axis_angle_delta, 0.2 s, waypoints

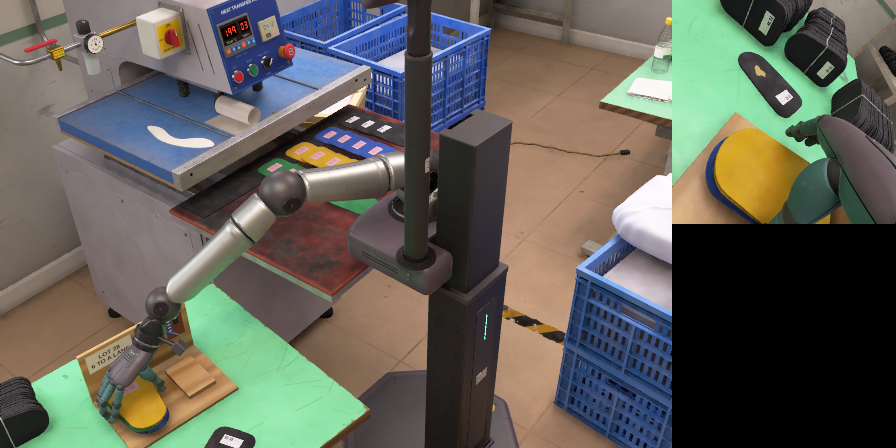R 265 727 46, 0 4 -100, 7 100 4, 96, tips 15 -18 120, 21 109 123, 4 111 123, -13 112 119, -28 110 99. Base. Camera -865 1188 1296, 58 -57 -58, -72 -69 -5

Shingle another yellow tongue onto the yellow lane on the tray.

position: 0.0 0.0 0.0; gripper: 8.8; thumb: 0.0 1.1 0.5; index: 0.0 -1.5 0.3; middle: 0.0 -1.2 0.3; ring: 0.0 -1.1 0.3; little: 0.0 -1.0 0.6
base: 0.0 0.0 0.0
